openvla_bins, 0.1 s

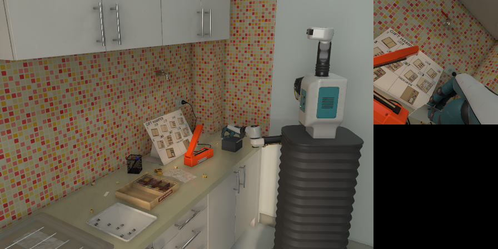R 243 78 2127, -54 58 61, -58 -78 23, 0, tips 15 40 124, 24 51 125, 6 54 125, -10 42 58, -22 42 52. Base. Camera 860, -2 -96 -29

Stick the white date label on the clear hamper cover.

129 128 128 128 128 128 0 128 128 128 128 128 128 128 128 128 128 128 128 128 128 128 128 128 128
